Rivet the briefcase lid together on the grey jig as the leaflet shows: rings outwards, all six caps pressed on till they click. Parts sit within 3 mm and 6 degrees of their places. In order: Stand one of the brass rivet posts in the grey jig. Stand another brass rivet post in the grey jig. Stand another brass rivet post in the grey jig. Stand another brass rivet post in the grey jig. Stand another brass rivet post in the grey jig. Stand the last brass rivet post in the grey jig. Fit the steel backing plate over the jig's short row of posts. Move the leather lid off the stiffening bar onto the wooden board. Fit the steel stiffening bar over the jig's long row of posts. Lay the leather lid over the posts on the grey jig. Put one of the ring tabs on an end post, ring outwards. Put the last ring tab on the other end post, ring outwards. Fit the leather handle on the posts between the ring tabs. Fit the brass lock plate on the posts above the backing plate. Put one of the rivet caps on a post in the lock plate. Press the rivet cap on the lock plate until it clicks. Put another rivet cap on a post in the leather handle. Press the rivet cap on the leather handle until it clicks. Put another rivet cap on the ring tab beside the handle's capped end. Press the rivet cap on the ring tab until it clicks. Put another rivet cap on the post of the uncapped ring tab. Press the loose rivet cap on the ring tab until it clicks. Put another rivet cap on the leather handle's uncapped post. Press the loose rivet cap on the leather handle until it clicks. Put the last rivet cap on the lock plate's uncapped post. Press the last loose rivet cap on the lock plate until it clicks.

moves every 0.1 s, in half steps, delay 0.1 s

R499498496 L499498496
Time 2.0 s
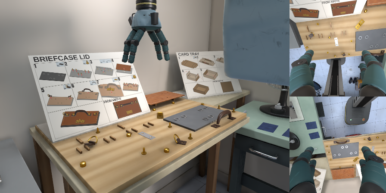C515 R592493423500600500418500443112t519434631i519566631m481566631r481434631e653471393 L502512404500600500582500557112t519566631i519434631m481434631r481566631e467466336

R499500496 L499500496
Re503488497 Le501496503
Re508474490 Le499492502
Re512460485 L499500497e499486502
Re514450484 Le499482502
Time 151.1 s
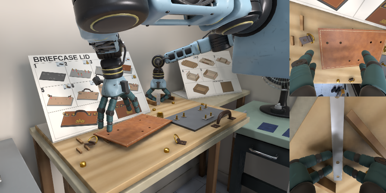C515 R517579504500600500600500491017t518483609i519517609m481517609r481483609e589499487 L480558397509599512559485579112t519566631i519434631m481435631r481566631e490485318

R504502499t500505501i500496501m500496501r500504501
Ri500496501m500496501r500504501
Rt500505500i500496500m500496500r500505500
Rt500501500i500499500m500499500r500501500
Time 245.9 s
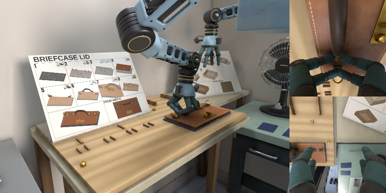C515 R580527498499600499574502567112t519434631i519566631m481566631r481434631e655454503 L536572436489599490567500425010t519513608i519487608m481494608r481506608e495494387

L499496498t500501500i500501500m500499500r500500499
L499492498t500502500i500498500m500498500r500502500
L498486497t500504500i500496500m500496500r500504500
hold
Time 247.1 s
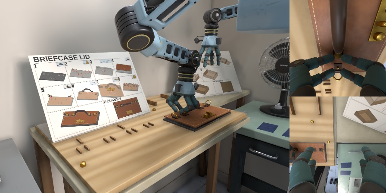C515 R580527498499600499574502567112t519434631i519566631m481566631r481434631e655454503 L536571436489599490566500425009t519512609i519488609m481489609r481512609e494493387

Lt500495500i500505500m500505500r500495500
L499502498t500495500i500505500m500505500r500495500
Lt500499500i500501499m500501500r500499500
L499508498t500498498i500504497m500502498r500499499
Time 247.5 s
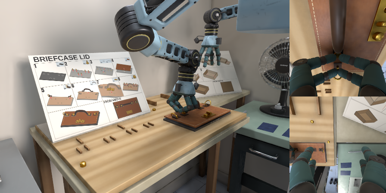C515 R580527498499600499574502567112t519434631i519566631m481566631r481434631e655454503 L536570436489599490566500425004t519510610i519489610m481493609r481507609e494493387

L499512498t500496497i500507495m500504496r500497497
L499514498t500495496i500508494m500505495r500495495
L499518498t500495497i500507495
L498520497r500496497
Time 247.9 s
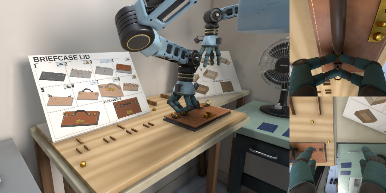C515 R580527498499600499574501567112t519434631i519566631m481566631r481434631e655454503 L536571436489599490566500425005t519510609i519489609m481494608r481507608e494493387

L498518497
L498518497
hold
hold
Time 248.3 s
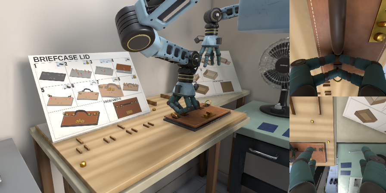C515 R580527498499600499574501567112t519434631i519566631m481566631r481434631e655454503 L536572436490599491566500425005t519510607i519489607m481494607r481506607e494493386

L498508497t500498500i500504499m500502499r500498499
L498500497t500500501i500500501m500500499r500500499
L498496497t500502500i500498500m500498500r500502500
L499494498t500505500i500495500m500496500r500504500
L501490497t500508500i500493500m500490500r500509500
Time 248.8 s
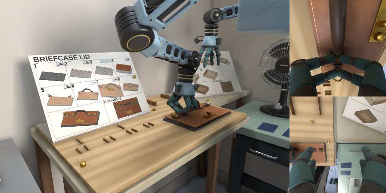C515 R580527498499600499574502567112t519434631i519566631m481566631r481434631e655455503 L536571436490599490566500425006t519510608i519488608m481493608r481507607e494493386

L502488496t500506501i500495501m500490501r500509501
L498482494
L493474490t500501501i500499501m500496501r500504501
L478466476500494500500
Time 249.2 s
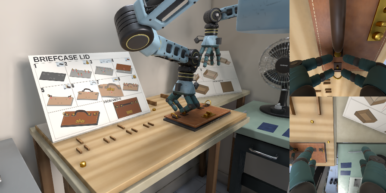C515 R580527498499600499574502567112t519434631i519566631m481566631r481434631e655454503 L536569436489599490566500425019t519518608i519483608m481483608r481516608e493492386

L460464457501488502500
L435478428503480501500
L414494404504474499500
L401508389504470499500
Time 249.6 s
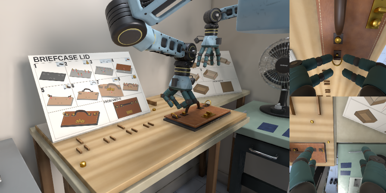C515 R580527498499600499574502567112t519434631i519566631m481566631r481434631e655454503 L530564430489599490571501429020t519518609i519482609m481483609r481517609e488489379

L396512385504468499500
L397514384504466499500
L396514385504466499500
L397514387504468499500
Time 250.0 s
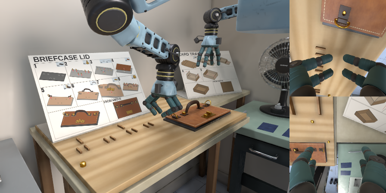C515 R580527498499600499574502567112t519434631i519566631m481566631r481434631e655454503 L512566411492599492583502444020t519518609i519482609m481483609r481517609e482482354

L397512387504468499500
L397512387504468499500
L397512384504468499500
L396512385504468499500
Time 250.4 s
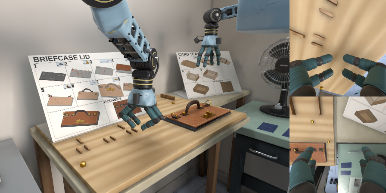C515 R580527498499600499574502567112t519434631i519566631m481566631r481434631e655454503 L494568391494600494592503461020t519518609i519482609m481483609r481517609e484472332

L396512385506468498500
L398512388505468497500
L402512390505468497500
L414512404506468498500
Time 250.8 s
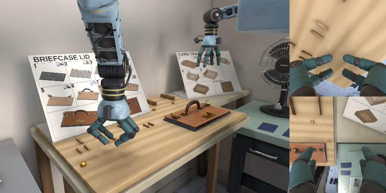C515 R580527498499600499574501567112t519434631i519566631m481566631r481434631e655454503 L476570372497600496598502480020t519518609i519482609m481483609r481517609e490464319

L429510423506470498500
L455512449504474499500
L475514471502480499500
L491510487500488500500
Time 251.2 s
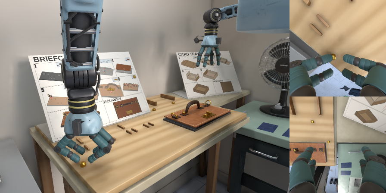C515 R580527498499600499574501567112t519434631i519566631m481566631r481434631e655454503 L463573358500600499600500498020t519518609i519482609m481483609r481517609e492461315

hold
L502500499
hold
hold
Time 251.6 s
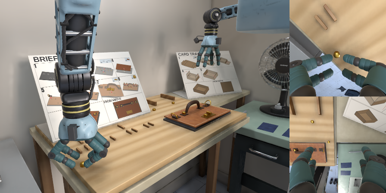C515 R580527498499600499574501567112t519434631i519566631m481566631r481434631e655454503 L462574356500600499600500503020t519518609i519482609m481483609r481517609e492462316

hold
hold
L504498502
hold
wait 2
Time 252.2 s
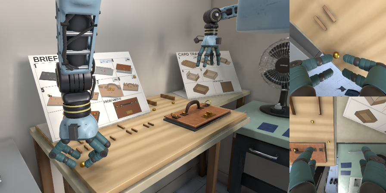C515 R580527498499600499574501567112t519434631i519566631m481566631r481434631e655454503 L462574356500600499600500503020t519518609i519482609m481483609r481517609e492462316

hold
L497502495
L493504490502500499500
hold
L498502494
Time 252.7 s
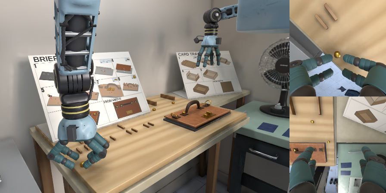C515 R580527498499600499574501567112t519434631i519566631m481566631r481434631e655454503 L461575355500600500600500503020t519518609i519482609m481483609r481517609e492462316

hold
hold
hold
L503506501
L504512499
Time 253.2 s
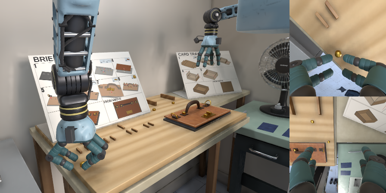C515 R580527498499600499574501567112t519434631i519566631m481566631r481434631e655454503 L461575355500600500600500503020t519518609i519482609m481483609r481517609e492462316

L504516499
L502516499
L502512499
L502510499
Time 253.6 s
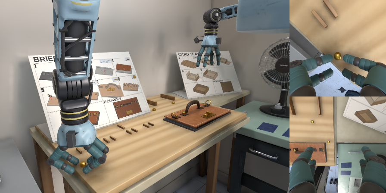C515 R580527498499600499574501567112t519434631i519566631m481566631r481434631e655454503 L461578355501600500600499503020t519518609i519482609m481483609r481517609e491464317

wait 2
Lr500501501
hold
Lt500501501i500499501
Lt500496501i500504501m500505500r500496501
hold
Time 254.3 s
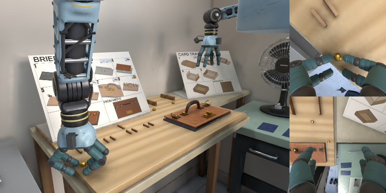C515 R580527498499600499574501567112t519434631i519566631m481566631r481434631e655454503 L461579355500600500600500503019t519518609i519482608m481483609r481517608e491464318

Lt500495500r500495500
Lt500495500i500505500m500505500r500495500
Lt500501500i500499500m500505500r500495500
Lt500501500i500499500r500495500
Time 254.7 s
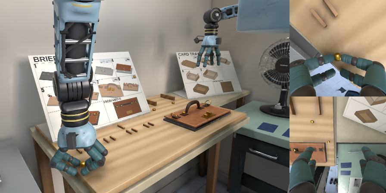C515 R580527498499600499574501567112t519434631i519566631m481566631r481434631e655454503 L461579355500600500600500503011t519513609i519486609m481489609r481511609e491464318

Lm500505500r500495500
Lm500505500r500495500
Lm500501500r500499500
Lt500498499i500503499m500501498r500499498
Lt500497498i500505497m500503496r500497497
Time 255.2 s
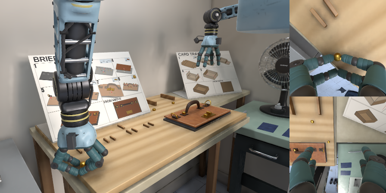C515 R580527498499600499574501567112t519434631i519566631m481566631r481434631e655454503 L461579355500600500600500503012t519513608i519485608m481493608r481507608e491464318

hold
Lt500497499i500505498
Lm500503498r500497498
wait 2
L502496499
L502492499
L502484499
L505480504
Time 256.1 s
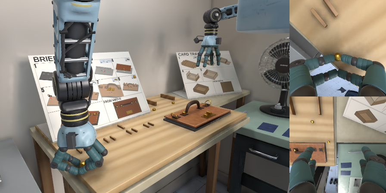C515 R580527498499600499574501567112t519434631i519566631m481566631r481434631e655454503 L461578355500600500600500503010t519513608i519486608m481494607r481506607e491463317

L519474516498506501500
L535470537500512500500
L558472562500522500500
L577476583500530500500
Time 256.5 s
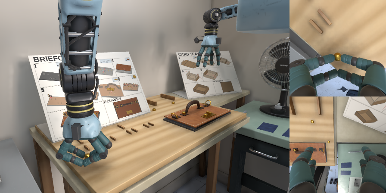C515 R580527498499600499574501567112t519434631i519566631m481566631r481434631e655454503 L466573360500600500600500497010t519513609i519486608m481494607r481506607e492462316

L593480599500534500500
L599480607500536500500
L601478607500536500500
L602480609502536499500e472536554
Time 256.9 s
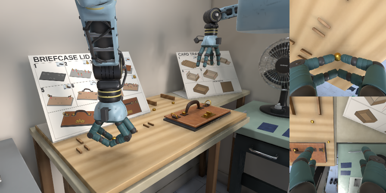C515 R580527498499600499574501567112t519434631i519566631m481566631r481434631e655454503 L482570378500600499597500476010t519513609i519486608m481494607r481506607e489465320

L601480607502536499500e469540570
L601480610502536499500e467542582
L601478607500536500500e470546594
L601478607500536500500e475548605
